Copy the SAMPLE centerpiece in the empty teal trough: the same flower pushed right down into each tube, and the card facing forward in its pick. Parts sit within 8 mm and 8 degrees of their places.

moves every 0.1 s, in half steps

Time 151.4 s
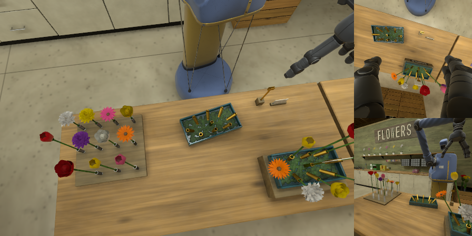C569 R594612332500600501595500532152t500408677i515590678m485590678e492511374

R501498504t500501500i500499500m500499500
R503510513500492500500t500509500i500491500m500491500
R508528529500482500500t500512500i500488500m500488500
R511550540500470502500t500511499i500489499m500489499
R512566544500460500500t500508499i500490499m500490499e503518480
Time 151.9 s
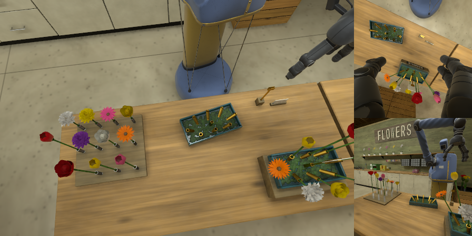C569 R596618337499600501589501545135t500420677i515578678m485578678e492512372

R513574542500456500500t500506500i500489500m500489500e501520478
R510578544500454500500t500506500i500488500m500488500e504524472
R509578541500454498500t500506500i500488500m500488500e507528471
R509578539500452498500t500507500i500488500m500488500e509528471
R510580537500452498500t500508500i500488500m500488500e517528471
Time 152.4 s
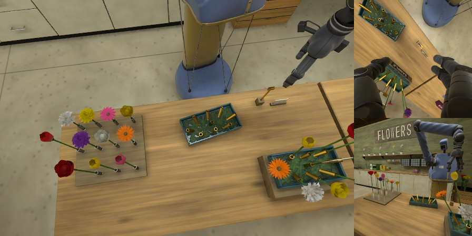C569 R598643348499600500557500582105t500431677i515559678m485559678e495518366

R512580538500454498500t500509500i500488500m500488500e521528472
R510578535500454498500t500509500i500488500m500488500e523530471
R509578533500452500500t500509500i500488500m500488500e525530471
R508578529500452500500t500510500i500488500m500488500e528532470
R507578524500452498500t500510500i500488500m500488500e528534470
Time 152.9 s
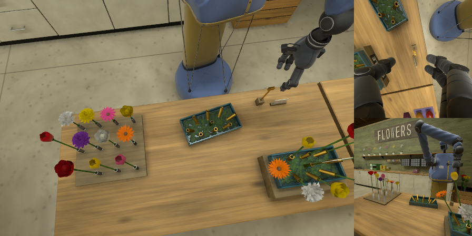C569 R601666357499600501514500599072t500446677i515540678m485540678e504525359

R504574517500454498500t500510500i500488500m500488500e527532472
R503568515500458500500t500512500i500488500m500488500
R502550511500470500500t500512500i500488500m500488500
R503522505500486498500t500512500i500495500m500495500
R500504502499494498500t500512500i500495500m500495500
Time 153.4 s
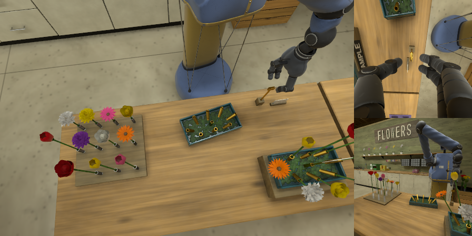C569 R601680359499600501486499599040t500463677i515526678m485526678e511532353

Rt500512500
Rt500501500i500498500m500498500
R503498503t500508497i500492498m500492498
Rt500505500i500499500m500499500
Rt500507499i500496499m500496499
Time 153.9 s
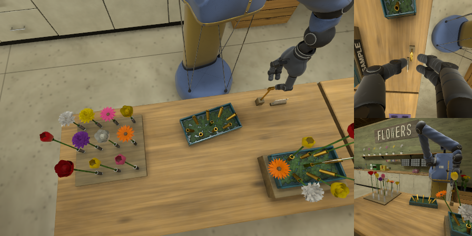C569 R601680359500600500486500599023t500475676i515520677m485520677e510532353

Rt500513496i500491497m500491497
Rt500501500i500501500m500501500
Rt500497502i500505502m500505502
R501496504i500507502m500507502
hold
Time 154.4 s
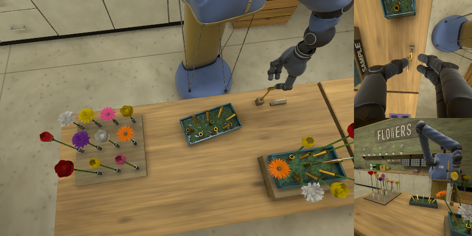C569 R601679359500600500486500599023t500477677i515522678m485522678e510532353

R501496504
hold
hold
R502520500
R503544497e521530480
R503552495
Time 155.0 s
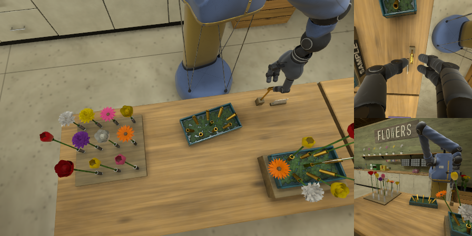C569 R601686358499600501486499599023t500476677i515522678m485522678e513534351

R503544497500500502500
R502524500
R501506502500500500500
hold
Rt500504500i500496500m500496500
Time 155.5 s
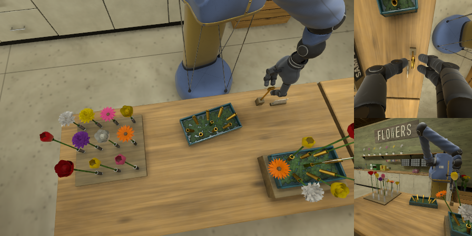C569 R601691358499600501486499599023t500476677i515522678m485522678e515538349

Rt500505500i500495500m500495500
Rt500505500
Rt500505500i500495500m500495500
Rt500505500i500495500m500495500
Rt500505500i500495500m500495500
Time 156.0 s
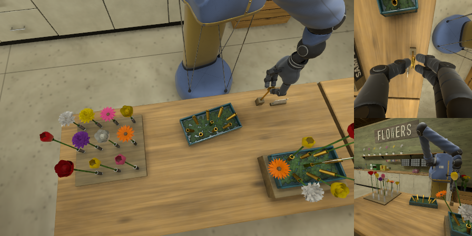C569 R601691358499600501486499599008t500484677i515515678m485515678e515539349

Rt500505500i500495500m500495500
Rt500501500i500498500m500498500
Rt500503498i500498499m500498499
Rt500506497i500496498m500496498
R501494502t500509496i500495497m500495497
R501476502t500508497
R501454502i500494498m500495498
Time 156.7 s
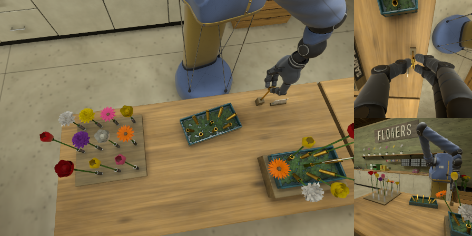C569 R601689358499600501486499599004t500487676i515513678m485513678e514537349

R501442504e480468522
R499438504e478464526
R488440497e466470523
R476444488e454474520
R467458484e454482514
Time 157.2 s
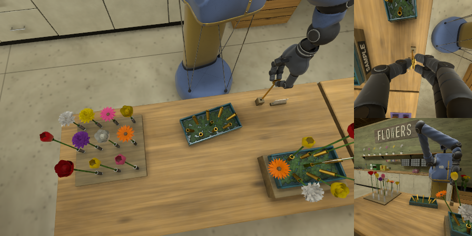C569 R599673357499600501486499599004t500487676i515513678m485513678e506528356

R466472486e459490509
R481486493
hold
hold
R501498502
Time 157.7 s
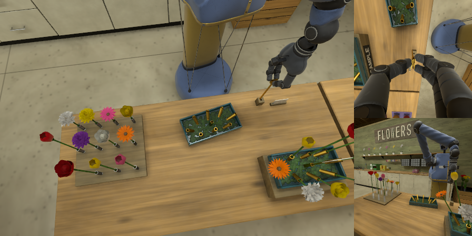C569 R594670354499600501486499599004t500487676i515513678m485513678e500526358

R496496501
R468486497
R438476492e420514498
R417470487500496500500e392526497
R408470480502492500500e393516510
